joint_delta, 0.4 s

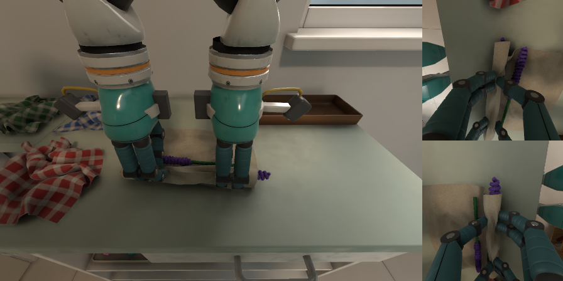R joints 79 35 -80 108 77 -82 -90, 354 -27 839, -3 0 -100, -100 2 3, 14, tips 0 -17 145, 12 16 146, -12 13 146. L joints 94 45 -101 114 -94 63 86, 353 92 838, -5 0 -100, 100 -1 -5, 0, tips 0 15 144, 12 -1 145, -12 -2 146. Torso joints 485. Base. Head 0 42. Camera 192 0 1049, 74 0 -67, 0 -100 0

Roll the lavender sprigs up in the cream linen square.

R505487531400614471398486t500504499i500496499m500498499 L491486533390645552357501t500499500i500500500m500502499
